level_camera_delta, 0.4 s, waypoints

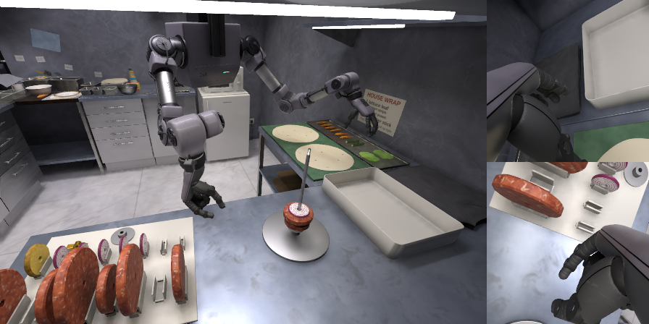R -72 416 469, 70 72 -4, -72 70 3, 14, tips 15 26 124, 22 67 125, 5 43 74, -11 40 66, -27 37 59. L 525 383 970, 0 100 0, -63 0 78, 96, tips 15 12 123, 26 -105 124, 5 -106 125, -16 -106 122, -40 -102 103. Base. Camera 590, 0 50 87, 100 -1 0

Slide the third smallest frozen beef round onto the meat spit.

R364494448471496541501t500500500i500500500m500500500r500500500l500500500 L500500500500500500500
